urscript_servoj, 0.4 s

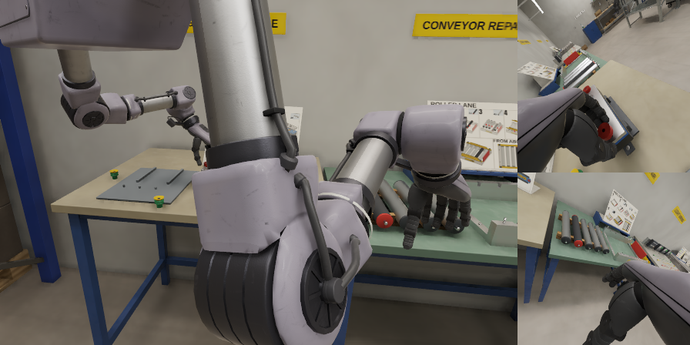R joints -15 22 125 14 -71 13, 399 -339 166, 0 1 -100, 100 0 0, 96, tips 15 -12 123, 26 105 124, 5 106 125, -16 106 122, -40 102 103. L joints 6 34 91 65 -77 -59, 453 393 105, -1 1 -100, -54 84 1, 34, tips 15 -22 124, 23 -72 125, 5 -70 125, -11 -40 66, -27 -38 59. Torso joints 633. Base. Camera -161 -480 444, 67 66 -33, 71 -70 2
servoj([-0.2640, 0.3844, 2.1761, 0.2530, -1.2362, 0.2247]) # right
rq_move(0) # right
set_thumb([0.015, -0.012, 0.123]) # right
set_index([0.026, 0.105, 0.124]) # right
set_middle([0.005, 0.106, 0.125]) # right
set_ring([-0.016, 0.106, 0.122]) # right
set_little([-0.040, 0.102, 0.103]) # right
servoj([0.0990, 0.5995, 1.5811, 1.1371, -1.3375, -1.0301]) # left
rq_move(165) # left
set_thumb([0.015, -0.022, 0.124]) # left
set_index([0.023, -0.072, 0.125]) # left
set_middle([0.005, -0.070, 0.125]) # left
set_ring([-0.011, -0.040, 0.066]) # left
set_little([-0.027, -0.038, 0.059]) # left
set_torso([0.633])
set_base([0.000, 0.000, 0.0000])

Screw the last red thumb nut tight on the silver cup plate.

servoj([-0.2625, 0.3829, 2.1757, 0.2502, -1.2371, 0.2231]) # right
servoj([-0.1054, 0.4385, 1.8111, 0.4168, -1.0414, 0.0399]) # left
rq_move(163) # left
set_middle([0.005, -0.071, 0.125]) # left
set_ring([-0.012, -0.041, 0.065]) # left
set_little([-0.027, -0.038, 0.060]) # left
set_base([0.000, 0.000, -0.0004])
